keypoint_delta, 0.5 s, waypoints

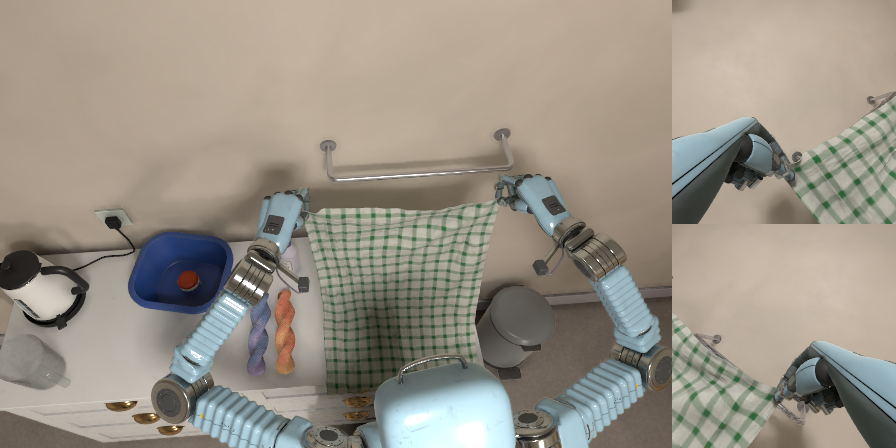R 344 903 608, -27 89 37, -32 -45 84, 0, tips 19 83 125, 19 93 128, 6 69 79, -10 65 58, -22 62 51. L -87 902 578, 22 89 41, -20 45 -87, 0, tips 17 -79 126, 18 -94 128, 7 -71 80, -9 -65 57, -22 -62 51. Camera 2232, -2 86 52, 100 2 0

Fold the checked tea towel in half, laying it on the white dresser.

R500497502501503497498498504t499519491i503477490m501499496r500500500l501500500 L500497501t501481492i504521491m501501496r500500500l500500500
